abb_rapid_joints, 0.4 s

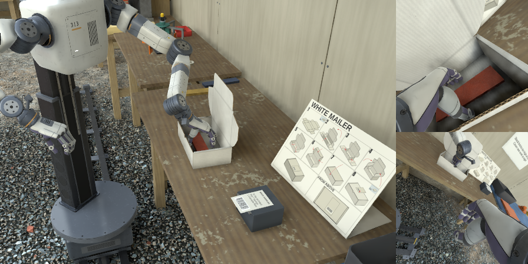R joints 36 106 -85 137 33 -7 29, 297 -319 143, 8 6 -99, 77 63 10, 32, tips 15 23 124, 20 70 126, 4 70 126, -12 71 121, -28 73 109. L joints 60 20 -91 77 29 -87 115, 594 129 21, 0 0 -100, -68 -73 0, 83, tips 15 2 124, 21 -96 125, 4 -96 125, -13 -96 122, -27 -95 107. Torso joints 762. Base. Camera 1293 -986 883, -46 72 -52, 84 54 1
T_ROB_R: MoveAbsJ [36.2,106.0,-85.2,137.2,33.5,-7.1,29.1], vmax, fine, tool0;
T_ROB_R: g_MoveTo 31.7;
T_ROB_R: Set_thumb [15.2,23.5,123.9];
T_ROB_R: Set_index [20.4,70.0,125.8];
T_ROB_R: Set_middle [3.8,70.3,125.7];
T_ROB_R: Set_ring [-12.4,71.1,121.2];
T_ROB_R: Set_little [-27.6,72.8,109.2];
T_ROB_L: MoveAbsJ [59.8,19.8,-91.2,77.1,29.3,-87.2,114.7], vmax, fine, tool0;
T_ROB_L: g_MoveTo 83.3;
T_ROB_L: Set_thumb [14.9,2.2,124.1];
T_ROB_L: Set_index [20.7,-95.8,125.4];
T_ROB_L: Set_middle [3.8,-96.3,125.3];
T_ROB_L: Set_ring [-12.9,-96.3,122.0];
T_ROB_L: Set_little [-27.2,-95.3,106.8];
Set_torso [762.3];
Set_base [0.0,0.0,0.0];

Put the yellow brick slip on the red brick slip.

T_ROB_R: g_MoveTo 32.2;
T_ROB_R: Set_thumb [14.6,24.1,123.7];
T_ROB_R: Set_index [20.4,69.9,125.8];
T_ROB_R: Set_middle [3.8,70.8,125.6];
T_ROB_R: Set_ring [-12.4,70.3,121.2];
T_ROB_R: Set_little [-27.6,72.9,109.2];
T_ROB_L: MoveAbsJ [62.8,22.0,-89.0,83.2,31.5,-92.4,113.4], vmax, fine, tool0;
T_ROB_L: g_MoveTo 83.8;
T_ROB_L: Set_thumb [14.9,2.8,124.3];
T_ROB_L: Set_index [20.6,-96.8,125.5];
T_ROB_L: Set_middle [3.8,-96.6,125.0];
T_ROB_L: Set_ring [-12.9,-96.6,122.0];
T_ROB_L: Set_little [-28.2,-96.1,106.4];
Set_base [0.0,-0.1,0.0];
